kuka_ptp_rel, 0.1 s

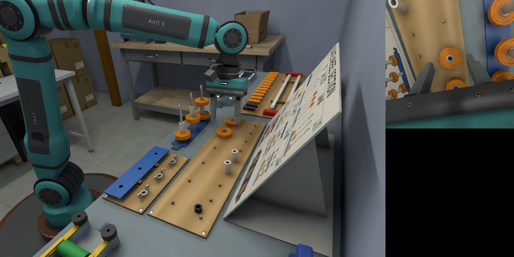R joints -24 5 99 -11 80 -64, 652 213 58, 0 -21 -98, -100 0 0, 60. Camera 869 -404 397, -41 77 -49, 90 43 -6

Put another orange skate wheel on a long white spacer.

PTP_REL {A1 0.03, A2 0.19, A3 0.74, A4 -0.04, A5 -0.91, A6 0.15}
